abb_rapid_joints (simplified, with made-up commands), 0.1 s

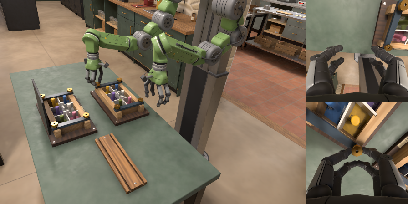R joints 0 18 23 64 131 132 95, 577 -196 88, 0 0 -100, 80 60 0, 18, tips 18 -17 146, 18 18 146, -18 5 143, -18 -6 142. L joints 0 -33 84 61 122 146 -147, 440 199 167, 0 0 -100, 3 -100 0, 69, tips 18 43 147, 18 -43 146, -18 -42 146, -18 42 147. Torso joints 832. Base. Camera 964 850 697, -51 -66 -55, -82 57 9
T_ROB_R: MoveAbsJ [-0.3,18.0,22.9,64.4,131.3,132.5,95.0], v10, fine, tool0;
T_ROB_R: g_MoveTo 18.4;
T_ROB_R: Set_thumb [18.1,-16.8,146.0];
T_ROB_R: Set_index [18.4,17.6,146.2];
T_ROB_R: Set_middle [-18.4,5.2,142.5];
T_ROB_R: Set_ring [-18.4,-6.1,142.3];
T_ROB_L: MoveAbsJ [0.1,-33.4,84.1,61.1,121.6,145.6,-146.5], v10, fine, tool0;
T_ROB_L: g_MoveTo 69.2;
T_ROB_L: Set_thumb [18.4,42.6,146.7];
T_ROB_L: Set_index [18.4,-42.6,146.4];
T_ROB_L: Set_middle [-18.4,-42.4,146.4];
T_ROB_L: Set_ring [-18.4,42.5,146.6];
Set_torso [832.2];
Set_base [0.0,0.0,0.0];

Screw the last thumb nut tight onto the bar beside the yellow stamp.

T_ROB_R: MoveAbsJ [0.2,17.1,20.6,69.0,129.7,135.0,123.1], v200, fine, tool0;
T_ROB_R: g_MoveTo 3.1;
T_ROB_R: Set_thumb [18.3,-0.3,139.0];
T_ROB_R: Set_index [18.4,-5.5,136.2];
T_ROB_R: Set_middle [-18.4,-4.9,137.5];
T_ROB_R: Set_ring [-18.4,4.5,137.1];
T_ROB_L: MoveAbsJ [0.1,-33.5,84.2,61.2,121.6,145.6,-146.5], v10, fine, tool0;
T_ROB_L: g_MoveTo 69.7;
T_ROB_L: Set_thumb [18.4,42.7,146.7];
T_ROB_L: Set_index [18.4,-43.0,146.5];
T_ROB_L: Set_middle [-18.4,-42.7,146.4];
T_ROB_L: Set_ring [-18.4,42.8,146.6];
Set_base [-0.1,0.0,0.0];
